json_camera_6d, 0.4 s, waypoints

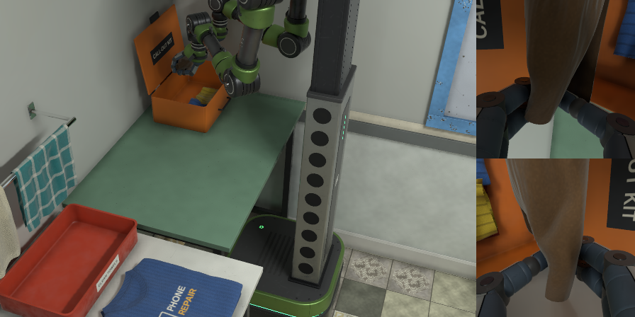R -157 -465 2544, -62 47 63, -71 -68 -19, 0, tips 0 -9 142, 12 9 145, -12 9 145. L -232 -343 2380, -62 47 63, 71 68 19, 0, tips 0 6 141, 12 -11 146, -12 -10 145. Base. Camera 1401, 1 -80 -60
{"right": {"position": [-0.157, -0.465, 2.544], "rotation": [-0.342, 0.565, -0.751, -0.710, -0.678, -0.188], "gripper": 0.000, "thumb": [0.000, -0.009, 0.142], "index": [0.012, 0.009, 0.145], "middle": [-0.012, 0.009, 0.145]}, "left": {"position": [-0.232, -0.343, 2.380], "rotation": [0.339, -0.562, 0.754, 0.708, 0.681, 0.189], "gripper": 0.000, "thumb": [0.000, 0.006, 0.141], "index": [0.012, -0.011, 0.146], "middle": [-0.012, -0.010, 0.145]}, "base": [0.000, 0.000, 0.000]}

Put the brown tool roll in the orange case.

{"right": {"position": [-0.160, -0.430, 2.596], "rotation": [-0.341, 0.568, -0.749, -0.764, -0.632, -0.131], "gripper": 0.000, "thumb": [0.000, 0.009, 0.133], "index": [0.012, -0.007, 0.138], "middle": [-0.012, -0.007, 0.137]}, "left": {"position": [-0.235, -0.306, 2.431], "rotation": [0.338, -0.568, 0.750, 0.762, 0.633, 0.136], "gripper": 0.000, "thumb": [0.000, -0.010, 0.132], "index": [0.012, 0.006, 0.137], "middle": [-0.012, 0.005, 0.138]}, "base": [0.000, 0.000, 0.000]}
